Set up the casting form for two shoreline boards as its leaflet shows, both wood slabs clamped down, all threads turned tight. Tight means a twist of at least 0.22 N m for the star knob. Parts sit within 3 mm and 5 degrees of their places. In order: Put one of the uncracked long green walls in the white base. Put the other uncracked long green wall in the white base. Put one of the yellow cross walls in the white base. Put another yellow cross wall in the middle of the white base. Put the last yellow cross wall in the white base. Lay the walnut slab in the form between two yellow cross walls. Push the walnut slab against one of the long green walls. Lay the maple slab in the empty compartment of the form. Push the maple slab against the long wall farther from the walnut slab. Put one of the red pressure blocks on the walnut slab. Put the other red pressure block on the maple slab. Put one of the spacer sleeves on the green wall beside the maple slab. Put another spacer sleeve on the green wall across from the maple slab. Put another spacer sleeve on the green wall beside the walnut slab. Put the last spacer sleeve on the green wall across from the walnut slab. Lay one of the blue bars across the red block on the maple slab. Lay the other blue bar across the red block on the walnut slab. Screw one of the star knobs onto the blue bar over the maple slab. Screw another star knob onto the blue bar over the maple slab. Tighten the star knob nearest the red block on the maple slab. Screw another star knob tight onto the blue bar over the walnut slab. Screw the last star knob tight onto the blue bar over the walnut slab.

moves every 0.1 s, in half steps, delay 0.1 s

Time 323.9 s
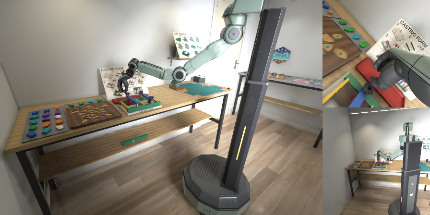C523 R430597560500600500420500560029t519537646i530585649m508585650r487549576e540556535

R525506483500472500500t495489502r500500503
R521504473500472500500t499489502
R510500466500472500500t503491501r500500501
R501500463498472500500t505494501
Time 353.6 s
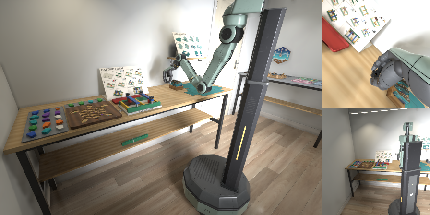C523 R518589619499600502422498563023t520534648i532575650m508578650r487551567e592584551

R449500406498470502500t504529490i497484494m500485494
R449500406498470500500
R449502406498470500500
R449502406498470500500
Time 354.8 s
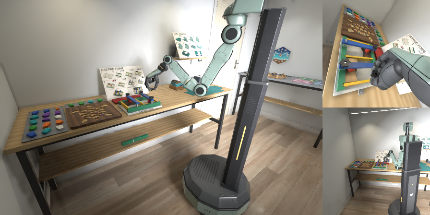C523 R485590558498600501400498500023t520534648i532575650m509578650r487551567e581584538

R447500406498470502500
R447500408498470502500
R447500408498470500500
R449502408500470500500
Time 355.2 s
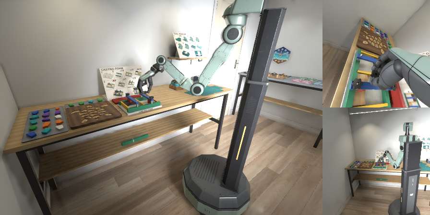C523 R472590534498600500403498474023t520534648i532575650m509578650r487551567e570579533

R450504412498472502500
R463510434498478502500
R478516461498486502500
R491510483
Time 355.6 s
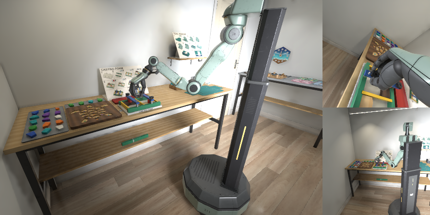C523 R463591518498600500410498457023t520534648i532575650m509578650r487551567e564576530

R498502498
hold
hold
R498502498500500500500
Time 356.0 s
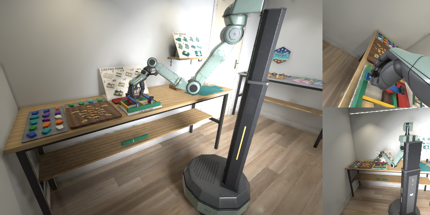C523 R462593516497600499411497455023t520534648i532575650m509578650r487551567e564576529

hold
R500500498
hold
R500500500
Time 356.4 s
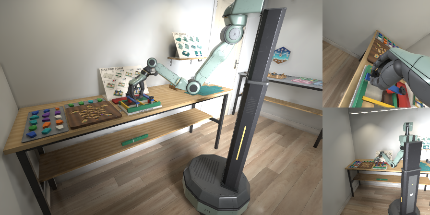C523 R462593516497600499411497455023t520534648i532575650m509578650r487551567e564576529

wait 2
R502500498
R504502497
R502508498
R500512500
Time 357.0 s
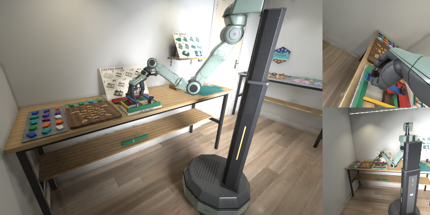C523 R462594515497600499411497455023t520534648i532575650m509578650r487551567e564576529

R500512500
R500508500
R500504500
hold
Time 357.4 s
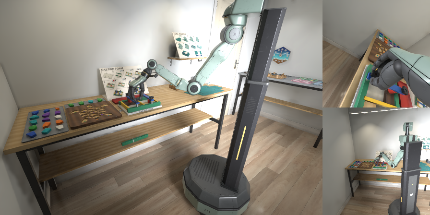C523 R462596515498600499411497455023t520534648i532575650m509578650r487551567e565577529

hold
R500504500
R500508500500504500500
R500506500500530500500
R500502500500558500500
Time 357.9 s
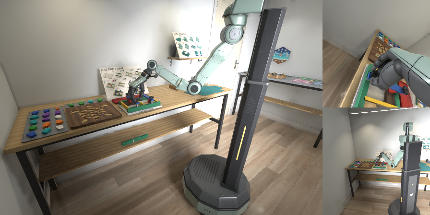C523 R462597515498600499410497456023t520534648i532574650m509578649r487551567e566577528

R500502498500570500500
R500502498502572500500
R500502500502572500500
R500502500500574500500
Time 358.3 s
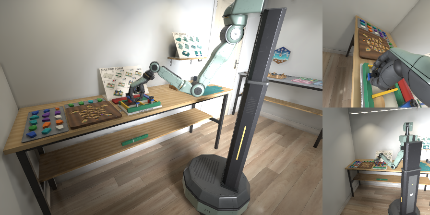C523 R462597515497600500400497504023t520534648i532574650m509578650r487551567e570580523

R500502500500576500500
R500502500502574498500
R498502500502576498500
R498502500502580498500
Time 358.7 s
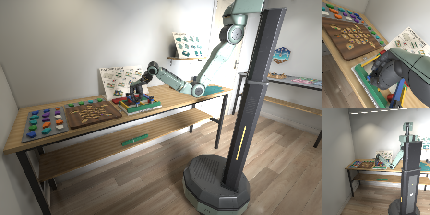C523 R461597515498600501418498558023t520534648i532575650m509578650r487551567e566577515

R500502500502570500500
R500502500500538500500
hold
hold
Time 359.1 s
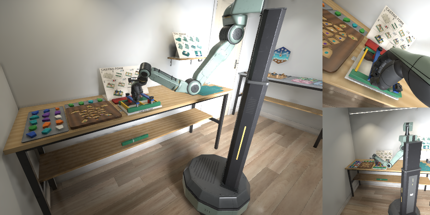C523 R461597515498600502454497589023t520534648i532574650m509578649r487551567e558571509

R500500500500500500500
hold
hold
Rt501519495i497489497m499490496
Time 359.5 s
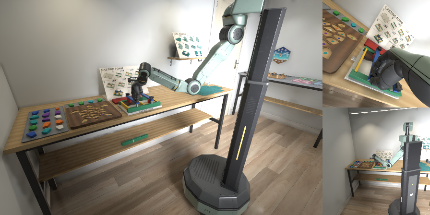C523 R461597515498600502455497589023t520534648i532574650m509578649r487551567e558571509

R498500502500498498500t500505499i499497499m500498499
R486500511500488498500t500499500i500501500m500501500
R473500519498478498500
R462500524498474500500t501502499i501503500m500502500
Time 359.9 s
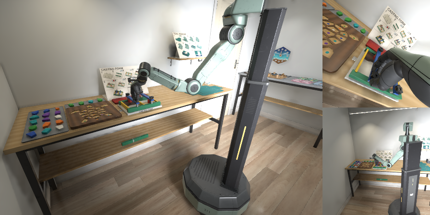C523 R459597516500600501447499585032t519525649i532575650m508578649r487551567e557570511

R458502526498472500500m500502500
R467502531498472500500t500509498i500504500m500504500
R484500534498472500500t496508498i500509500m500506500r500498504
R504500532500472500500t492505498i499508500r500497507
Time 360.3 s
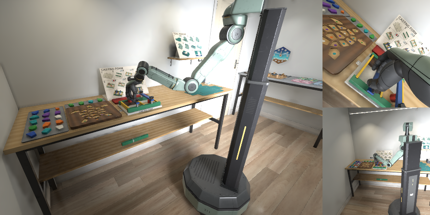C523 R452597520500600500433500574033t527527649i532578650m508581649r487551567e555570514

R517498523500472500500t489502499r500498509
R525500511500472500500t487497500r500499507
R528504499500470502500t490492502r500500505
R526504485500470502500t494490502r500500503
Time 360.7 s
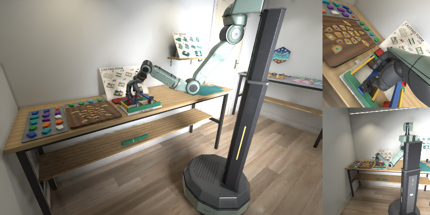C523 R455597525500600500419500559029t517536646i531585650m508585649r487548577e559573519

R519502474500472500500t499489502r500500502
R510500466500472500500t502492502m500500501
R501500463498472500500t505494501
R490502467498474500500t508498501
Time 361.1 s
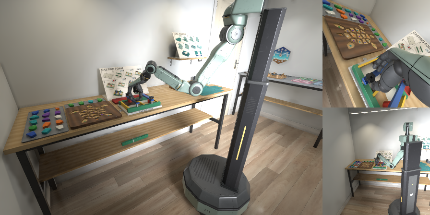C523 R459597518500600500407500537044t511522649i531585650m508585650r487548579e565577519

R478500472500474500500t510501501
R471498477500474500500t510505501
R467500488498474500500t508510500
R468498502498474502500t504513499
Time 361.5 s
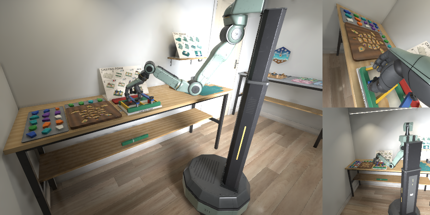C523 R455597513501600500402501519050t521516650i531585650m508585650r487548579e563576519

R472498514498474502500t500514498
R482500524500474500500t496513498
R493500528500472500500t493508499
R506500529500472502500t491503499
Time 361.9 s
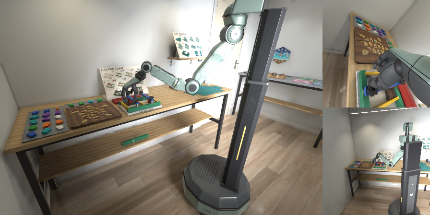C523 R450597514501600500400501499032t529533648i531585650m508585650r487548579e559573522

R519500525500472500500t489496500
R529502513500472500500t491491501
R533504500500472500500t494487502
R534506485500472498500t498485503
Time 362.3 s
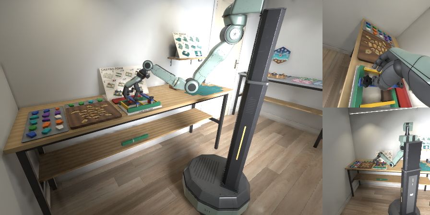C523 R453597518500600500402500478027t515539646i531585650m508585650r487548579e560574527

R530504474498474498500t503486503
R520502466498474500500t507490502
R509500462500476500500t510496501
R493500465500484498500t510502501
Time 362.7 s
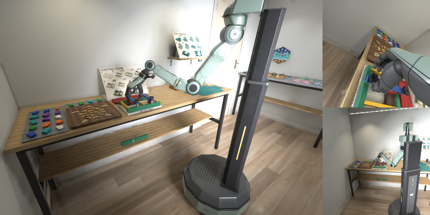C523 R459598513500600500409500458048t513518649i531585650m508585650r487548579e563575527

R481500475t508507500
R473500485t505511500
R469500496t502514499
R469500508t497515499
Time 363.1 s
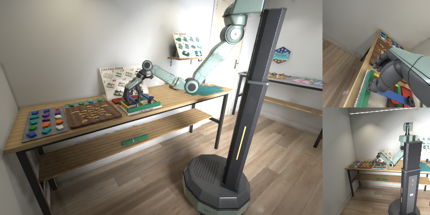C523 R455598508501600500411501454048t526518650i531585650m508585650r487548579e559573526

R474500521t495511499
R482498532t492508499
R493498538t490502499
R507500535t490496500
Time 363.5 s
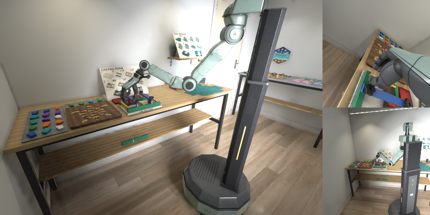C523 R451597511501600500411501454028t526538647i531585650m508585650r487548579e555571527

R518502529t491490501
R526504517t494486502
R532504506t498484502
R531504494t502486502
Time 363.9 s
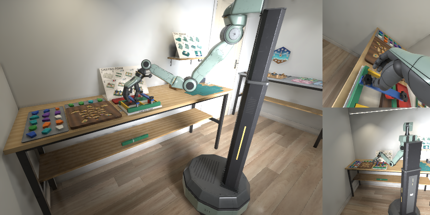C523 R455597517500600500411500454035t511531647i531585650m508585650r487548579e559573529

R525502483t506489502
R517502472t508494501
R506500468t509500501
R492500471t508505500
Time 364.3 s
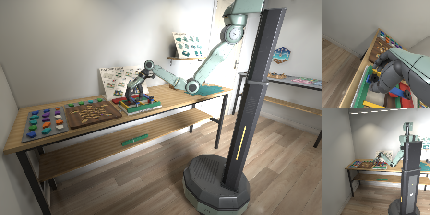C523 R459598512500600500411500454049t515517649i531585650m508585650r487548579e561575528

R481500477500502500500t506508500
R473500487t503511500
R469498496t500513499
R469498510t496513499
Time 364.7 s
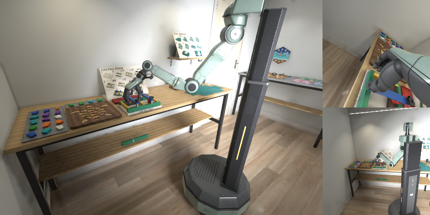C523 R455598508501600500411501454046t527520650i531585650m508585650r487548579e559573525

R474500521t494510499
R482500532t491507499
R493500536t489501499
R507502533t490495500
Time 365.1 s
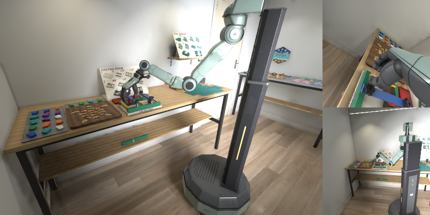C523 R450598511501600500411500455028t524538647i531585650m508585650r487548579e555571527

R520502529t492490501
R528504517t495487502
R532504506t500485502
R531504494t504487502
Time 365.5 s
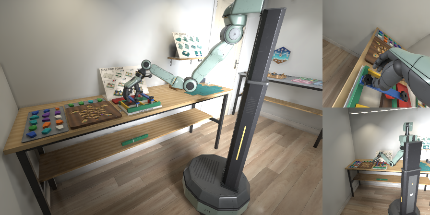C523 R454598516500600500411500454033t512533647i531585650m508585650r487548579e558572529

R525502483t507490502
R515502473t509495502
R504500469t509500501
R494500471t509505500
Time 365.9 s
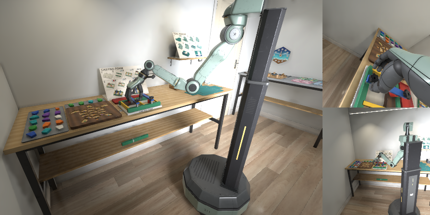C523 R459598512500600500411500454050t517516649i531585650m508585650r487548579e562575527

R483500477t507509500
R473500485t504512499
R469500496t500513499
R469500508t496513498
